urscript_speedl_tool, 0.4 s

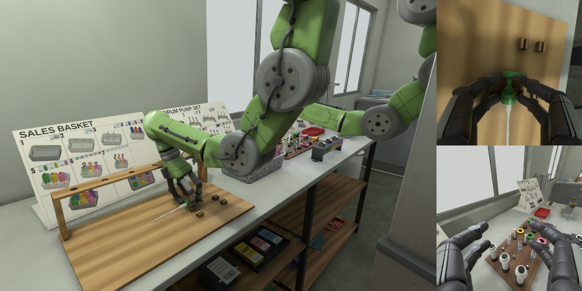R 307 197 1132, 12 24 96, 99 0 -12, 68, tips 18 -42 146, 18 42 146, -18 42 147, -18 -42 147. L -92 399 671, 34 94 -3, 70 -27 -66, 30, tips 18 24 146, 18 -22 146, -18 -22 146, -18 23 146. Base. Camera 1276, 0 31 95, 100 0 0

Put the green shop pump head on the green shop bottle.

speedl(in_tool([0.000, 0.000, 0.000, 0.00, 0.00, 0.00]), a=5) # right
rq_move(117) # right
set_thumb([0.000, 0.000, 0.000]) # right
set_index([0.000, 0.000, 0.000]) # right
set_middle([0.000, 0.000, 0.000]) # right
set_ring([0.000, 0.000, 0.000]) # right
speedl(in_tool([-0.002, -0.001, 0.002, 0.00, 0.00, 0.00]), a=5) # left
rq_move(183) # left
set_thumb([0.000, -0.002, 0.000]) # left
set_index([0.000, -0.003, 0.001]) # left
set_middle([0.000, -0.004, 0.001]) # left
set_ring([0.000, 0.000, -0.001]) # left
set_base([0.000, 0.000, 0.000])
